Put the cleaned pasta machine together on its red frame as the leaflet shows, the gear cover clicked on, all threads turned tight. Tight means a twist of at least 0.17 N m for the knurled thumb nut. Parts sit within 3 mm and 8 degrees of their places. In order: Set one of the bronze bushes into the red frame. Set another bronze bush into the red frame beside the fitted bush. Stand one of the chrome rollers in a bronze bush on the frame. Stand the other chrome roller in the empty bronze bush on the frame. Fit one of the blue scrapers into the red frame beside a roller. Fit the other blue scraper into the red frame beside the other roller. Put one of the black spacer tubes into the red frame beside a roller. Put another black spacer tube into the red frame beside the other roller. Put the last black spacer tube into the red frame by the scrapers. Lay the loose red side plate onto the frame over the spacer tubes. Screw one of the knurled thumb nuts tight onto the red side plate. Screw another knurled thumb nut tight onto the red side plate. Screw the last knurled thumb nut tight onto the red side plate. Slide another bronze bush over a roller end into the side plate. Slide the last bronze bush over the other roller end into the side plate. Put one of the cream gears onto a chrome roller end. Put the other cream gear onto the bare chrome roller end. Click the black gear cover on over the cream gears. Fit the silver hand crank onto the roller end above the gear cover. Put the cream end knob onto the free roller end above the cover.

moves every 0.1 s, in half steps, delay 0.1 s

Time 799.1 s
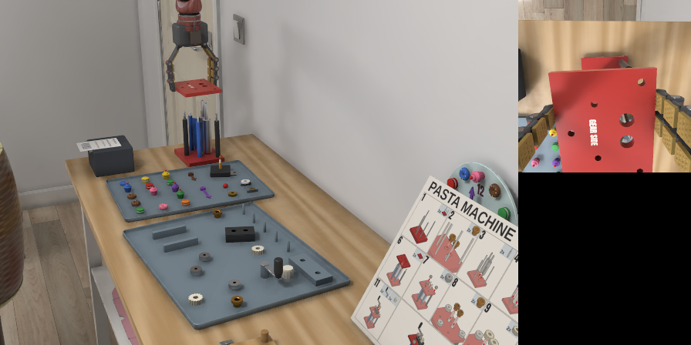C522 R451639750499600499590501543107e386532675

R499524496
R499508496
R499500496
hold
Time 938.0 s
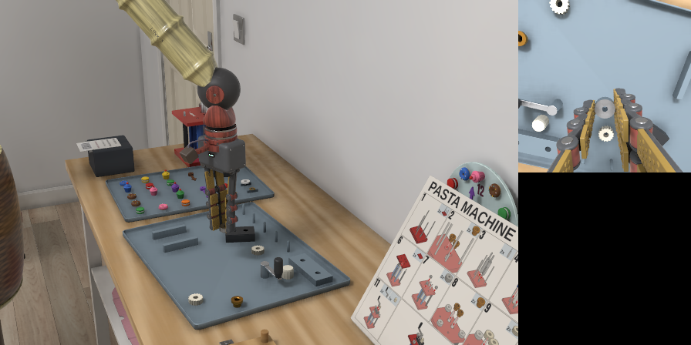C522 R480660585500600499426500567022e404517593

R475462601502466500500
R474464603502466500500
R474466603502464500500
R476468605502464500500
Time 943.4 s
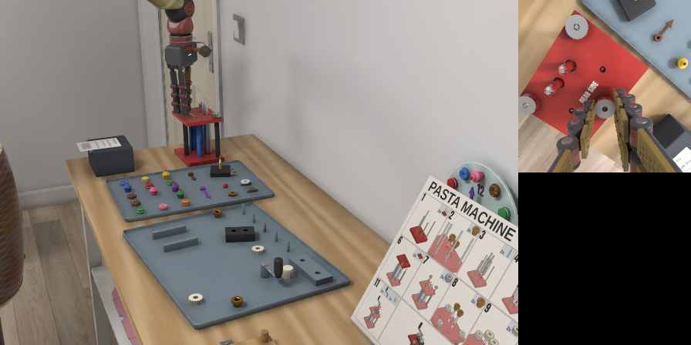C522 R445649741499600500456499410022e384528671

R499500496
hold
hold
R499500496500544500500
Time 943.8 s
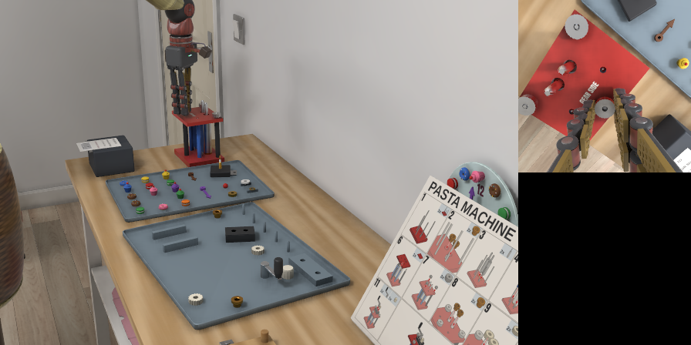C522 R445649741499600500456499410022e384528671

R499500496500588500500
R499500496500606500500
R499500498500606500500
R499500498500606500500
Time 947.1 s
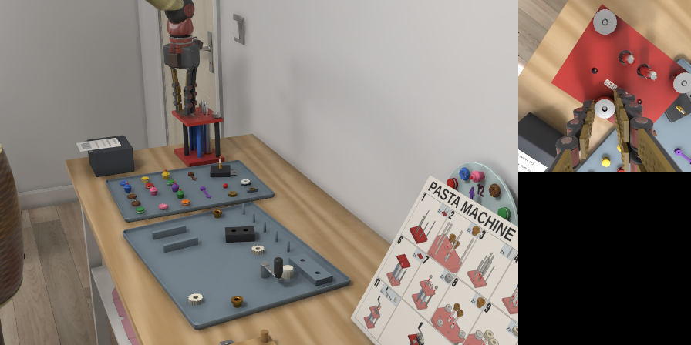C522 R446649741499600500589501455028e384528671

R497496497
hold
R497496497500474500500
R499496496500430500500
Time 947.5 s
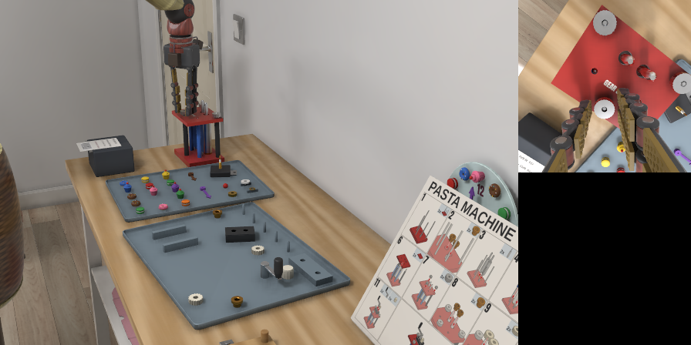C522 R445649741499600500590501457031e384528671

R499496496500400500500
R499496496500390500500
R499496496500388500500
R499496498502388499500
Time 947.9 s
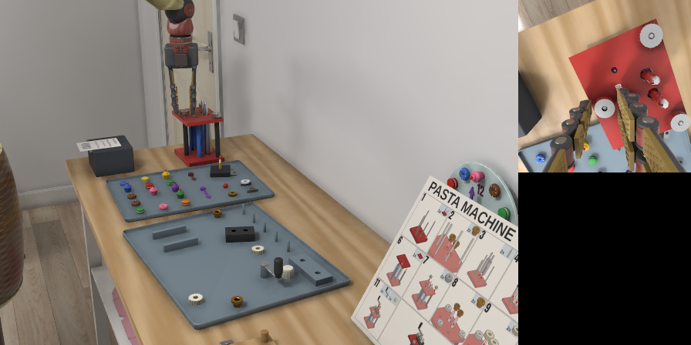C522 R445649741499600499596501528031e384528671

R499496498502388500500
R499496496500388500500
R501498496500388500500
R499498498500390500500
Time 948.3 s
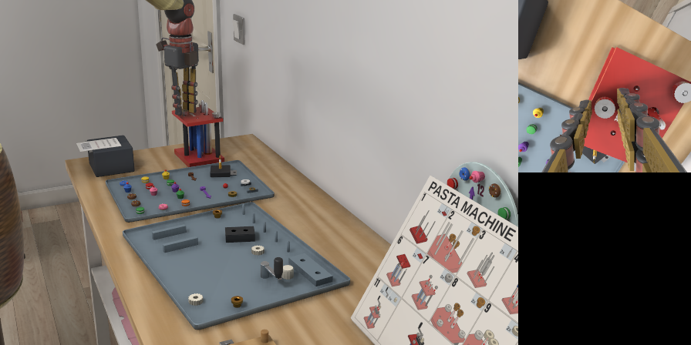C522 R445649741499600499544501590031e384528671

R499496498502390500500
R499494498502388499500
R501494496500388498500
R499496496500388500500
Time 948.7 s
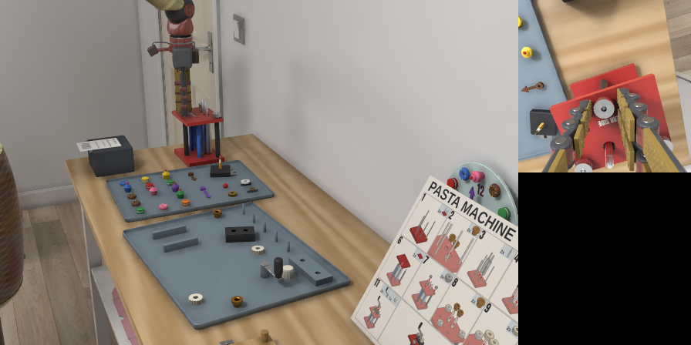C522 R445649741499600500464500593031e384527671

R499498496500388500500
R499498496500388500500
R499496498500388500500
R499496498502388500500
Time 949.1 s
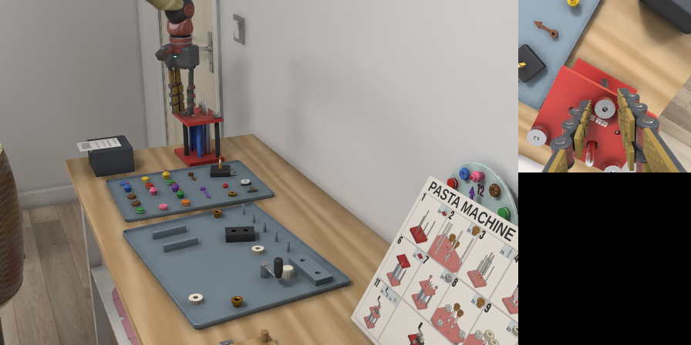C522 R445649741499600499407499537031e384528671

R499496498502388500500
R501496496502388499500
R501496496500388498500
R499496496500390498500
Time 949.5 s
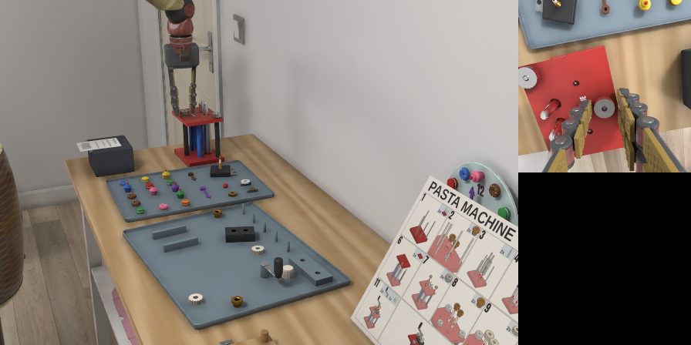C522 R445649741499600500410499456031e384528671

R499496498500390500500
R499496498500388500500
R499496498502388500500
R499496498502388500500
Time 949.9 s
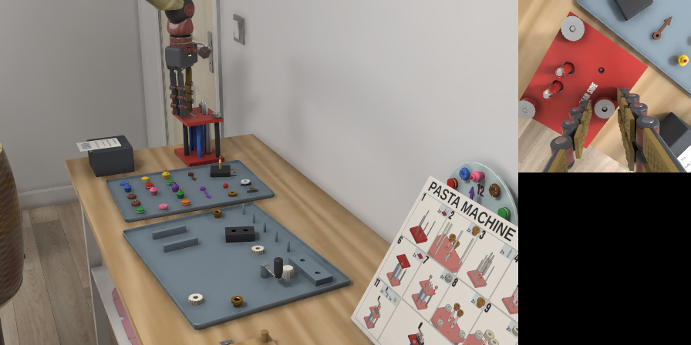C522 R445649741499600499472499404031e384528671

R499496496500412498500
R499496496500456498500
hold
hold
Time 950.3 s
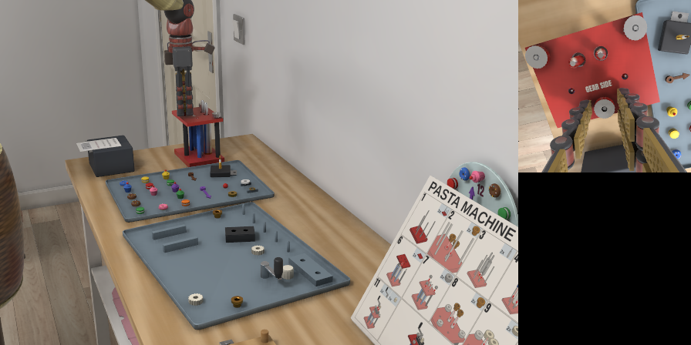C522 R445649741500600500522500402031e384528671

hold
R499496498500502500487
R499496498
hold
hold
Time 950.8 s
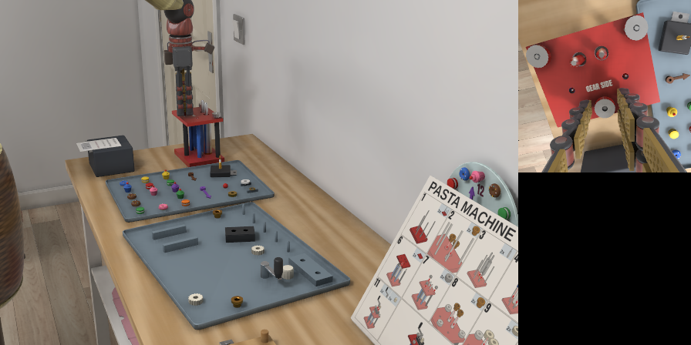C522 R445649741500600500521500402031e384528671

hold
hold
hold
hold
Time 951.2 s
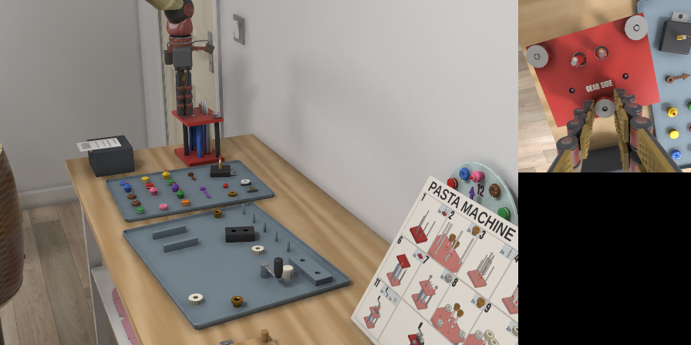C522 R445649741500600500521500402022e384528671

R499496496500524500495
R499496496500568500500
R499496496500600502500
R499496496500610502500
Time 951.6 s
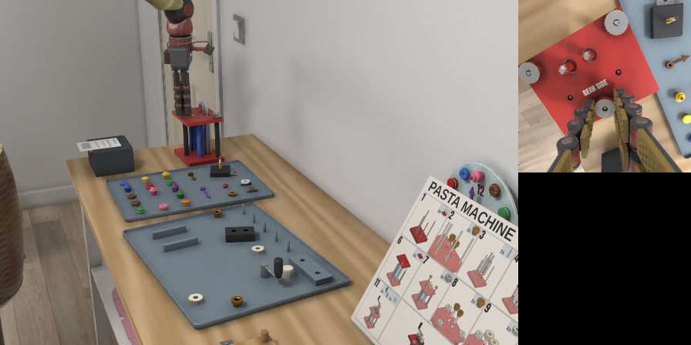C522 R445649741499600500478499402022e384528671

R499496496500612500500
R499496496500612500500
R499496498500612500500
R499496498500612502500
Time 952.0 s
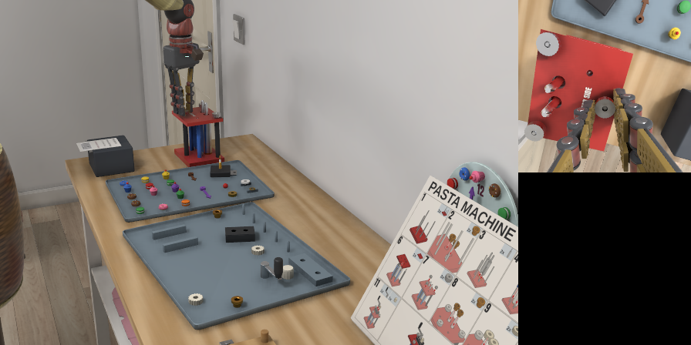C522 R445649741500600500413500450022e384527671

R499496498500612502500
R499496498500612502500
R499496498500612500500
R499496498500612500500
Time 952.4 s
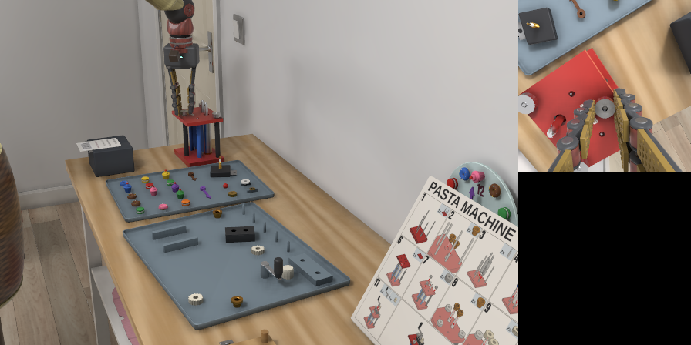C522 R445649741499600500402499520022e384528671

R499496498500612500500
R499496498500612500500
R499496498500612500500
R499496498500612500500
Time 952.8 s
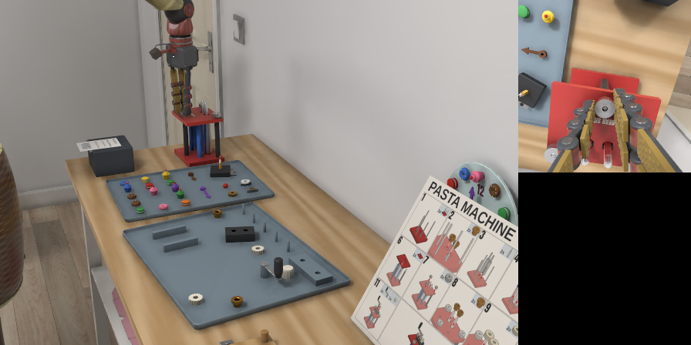C522 R445649741499600499458500591022e384528671

R499496498500612500500
R499498498500612500500
R499498498502612500500
R499498498502612500500
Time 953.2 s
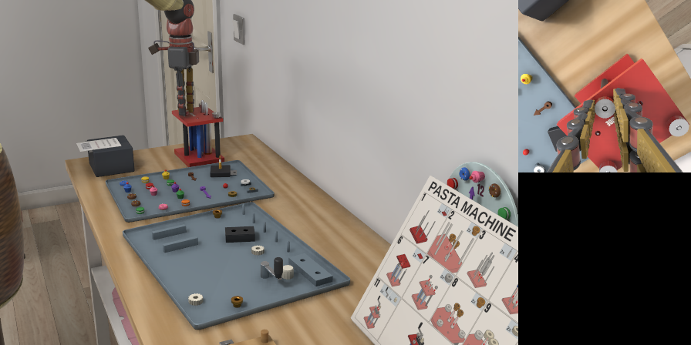C522 R445649741499600500539501592022e384528671

R499498498500612500500
R500498498500612500500
R500498498500612500500
R500498498500612500500
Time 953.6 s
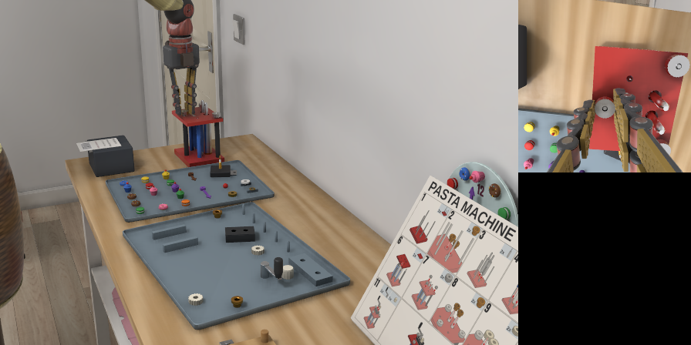C522 R445649741499600499590501543022e384528671

R500498498500612500500
R500498498502612500500
R500498498502586500500
R500498498500542500500
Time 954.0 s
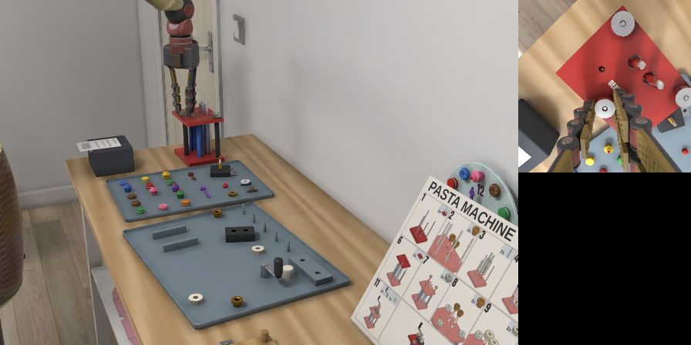C522 R445649741499600500592501460022e384528671

R500498498500512500500
hold
hold
R499496496500500500500
hold
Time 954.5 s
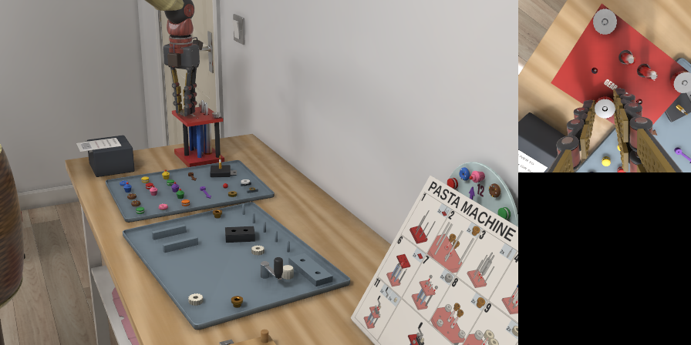C522 R445649741499600499589501454022e384528671

hold
hold
R499496498500498500510
R499496498500498500509
hold
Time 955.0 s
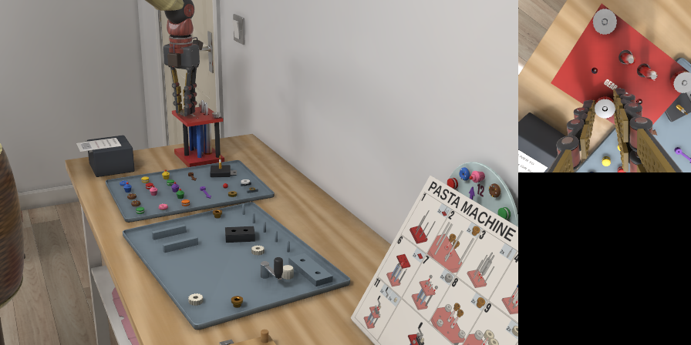C522 R445649741499600499589500455022e384528671

hold
hold
hold
R501496496502482500500
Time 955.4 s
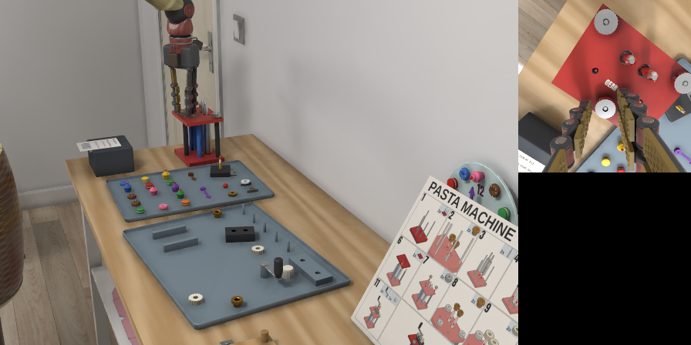C522 R445649741499600499589500455031e384528671

R501496496502440500500
R499496496500404498500
R499498496500390498500
R499496498500388500500
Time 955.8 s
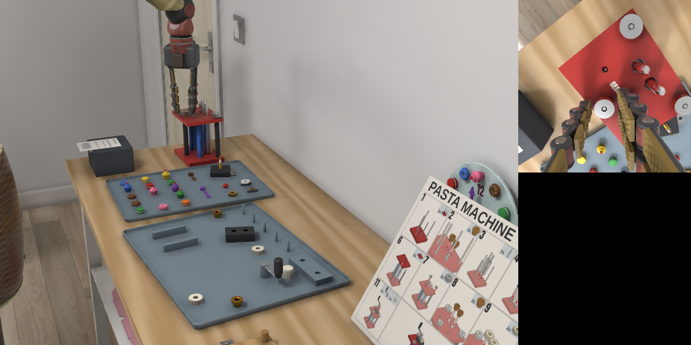C522 R445649741500600499600500503031e384528671

R499496498500390500500
R499496498502390500500
R499496496502388500500
R499496496500388500500
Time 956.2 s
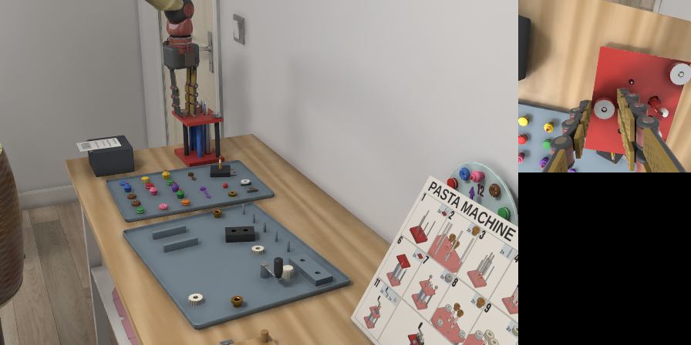C522 R445649741499600500566501575031e384528671

R499496496500388500500
R499498498500388500500
R501496496500388500500
R499496496502388500500
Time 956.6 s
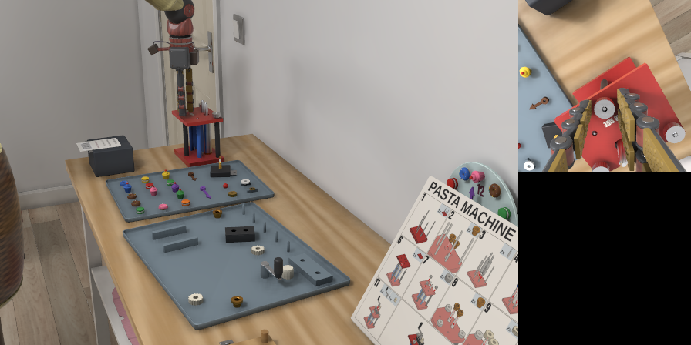C522 R445649741499600499488501599031e384528671

R499496496502388500500
R499496496500388498500
R500496498500388498500
R499496498500388500500
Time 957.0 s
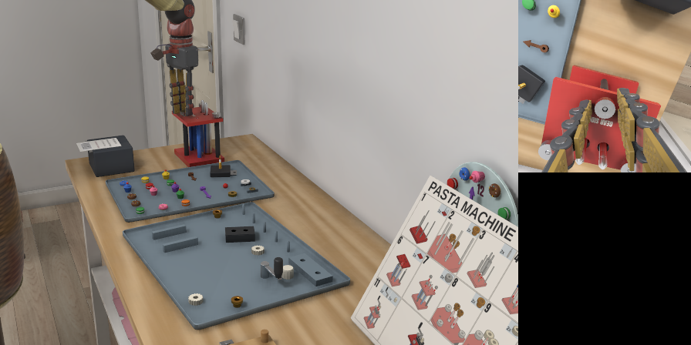C522 R445649741499600500419500558031e384528671

R499498498500390500500
R499496498502390500500
R499496498502388500500
R499496496500388498500
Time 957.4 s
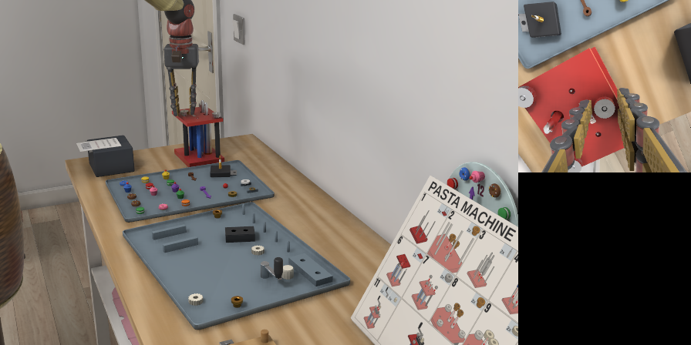C522 R445649741499600500402499480031e384528671

R499496496500388498500
R499496498500388500500
R500496498502388500500
R501496496502388500500
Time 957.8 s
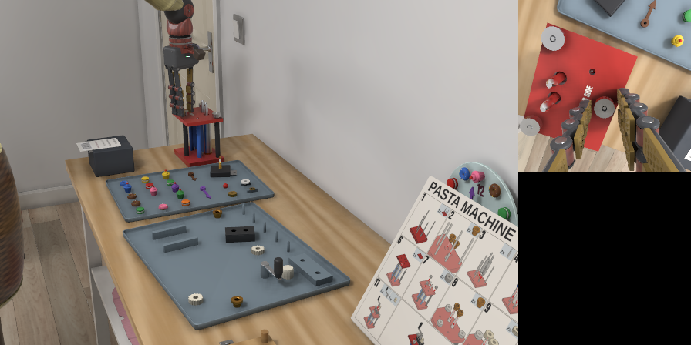C522 R445649741499600499449499414031e384528671

R499496496500388500500
R499496496500406498500
R499496498500448498500
hold
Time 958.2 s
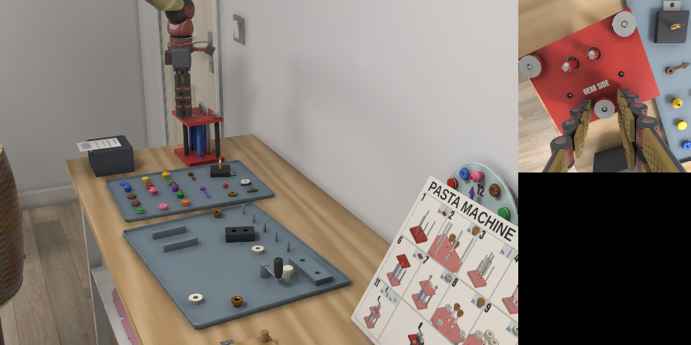C522 R445649741499600500519500402031e384528671

hold
hold
R499496498502500500487
hold
R499496496
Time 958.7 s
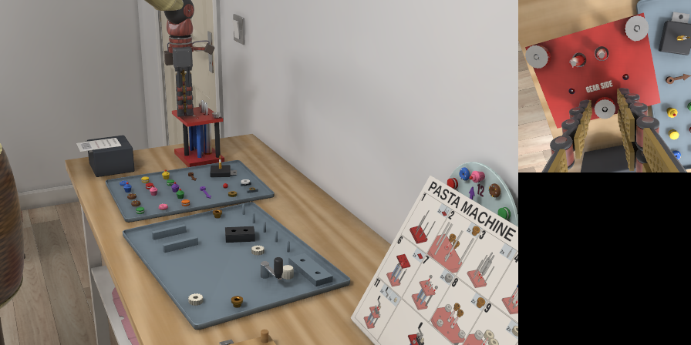C522 R445649741499600500521500402031e384528671

hold
hold
hold
hold
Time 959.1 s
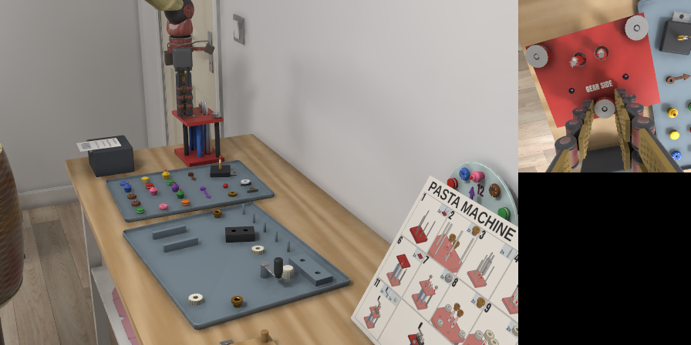C522 R445649741499600500521500402022e384528671

hold
R499496496500518500495
R499496496500560502500
R499496496500596502500
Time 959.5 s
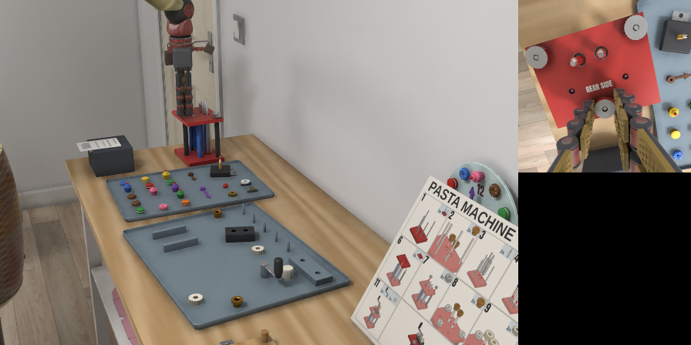C522 R445649741499600500511500401022e384528671

R499496496500610500500
R499496498498612500500
R499496498498612501500
R499496498500612502500
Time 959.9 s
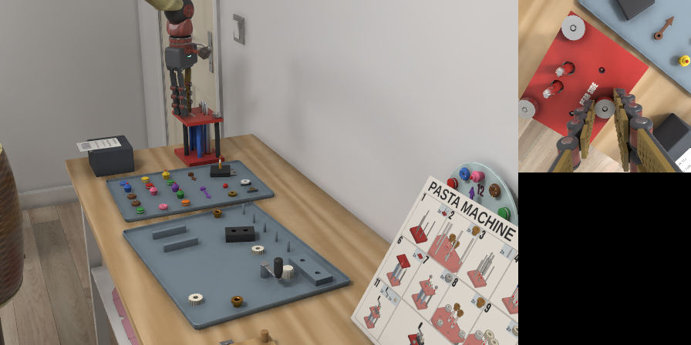C522 R445649741500600500436499423022e384528671

R499496498500612500500
R499496498500612500500
R499496498500612500500
R499496498502612500500
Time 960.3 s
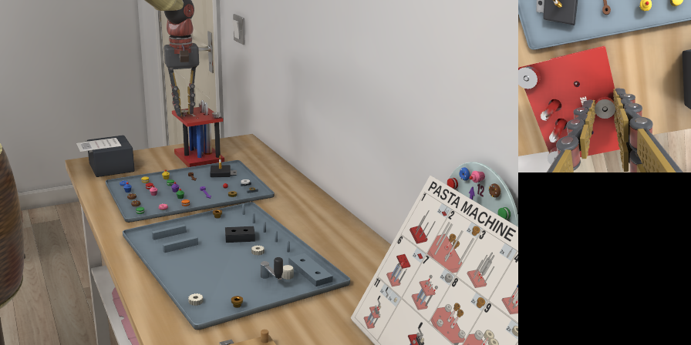C522 R445649741499600499400499496022e384528671

R499496498502612500500
R499496498500612500500
R499496498500612502500
R499496498500612502500
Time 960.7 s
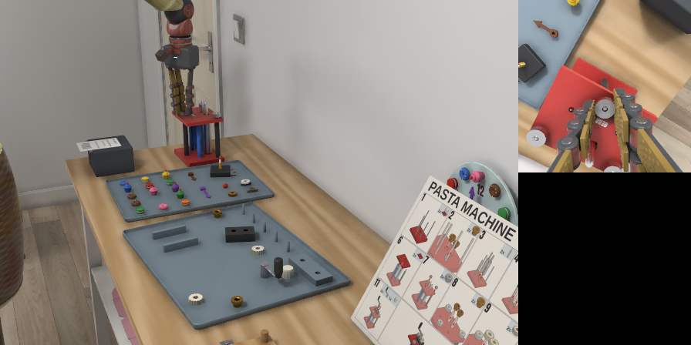C522 R445649741499600499429500571022e384528671

R499496498502612500500
R499496498500612500500
R499496498500612500500
R499496498500612500500
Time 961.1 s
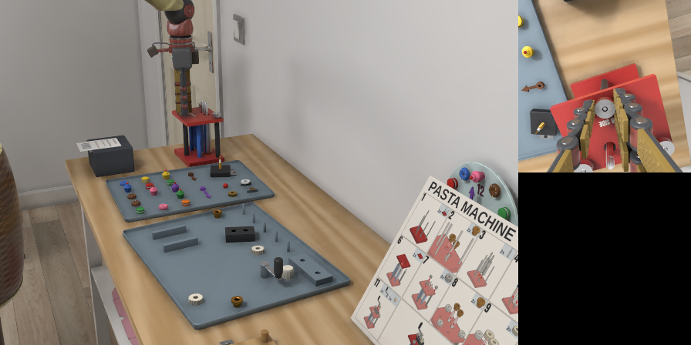C522 R445649741499600499505501600022e384528671

R499496498500612500500
R499494498500612500500
R500494498500610500500
R500494498500610500500
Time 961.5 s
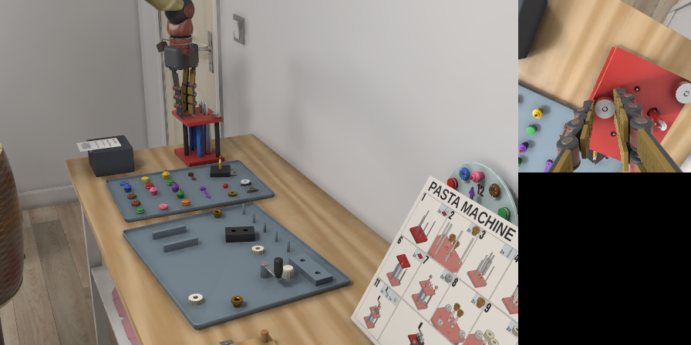C522 R445650741499600500577501564022e384528671

R500494498500612500500
R500494498500612500500
R499494498500612500500
R499494498500596500500
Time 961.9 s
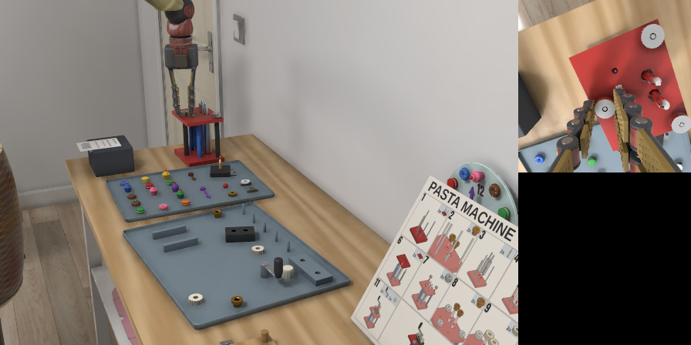C522 R445650741499600500599501487022e384528671

R499494496500552500500
R499494496500516500500
hold
hold
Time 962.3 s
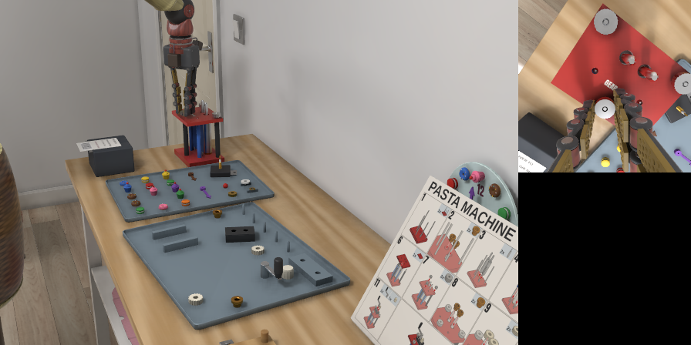C522 R445650741499600500589501455022e384528671

hold
hold
R499492496
hold
hold
R499492496500500500510
R499492496500500500509
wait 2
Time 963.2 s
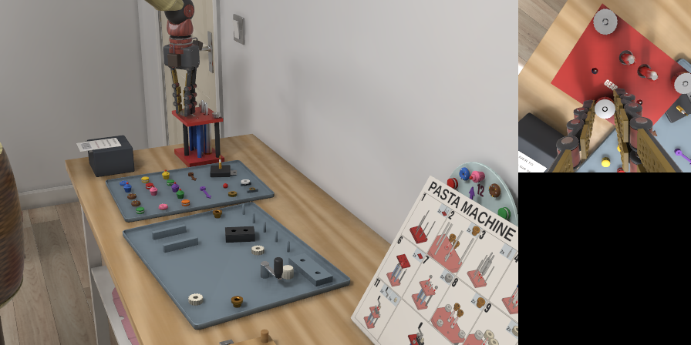C522 R445649741499600500589501455024e384527671

hold
hold
R499498498500482500500
R499496498500440500500
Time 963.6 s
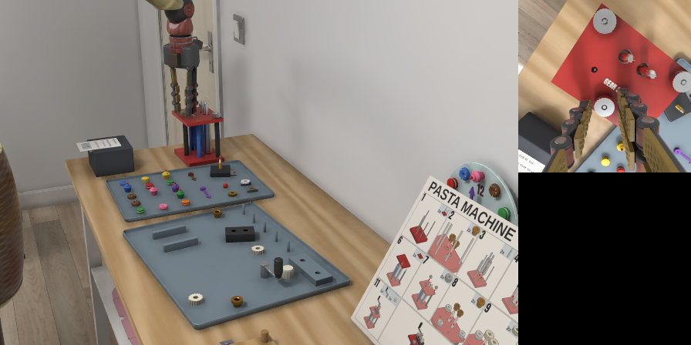C522 R445649741499600499590501456031e384528671

R499496496502404500500
R499496496502390500500
R499496496500390498500
R499496498500388498500
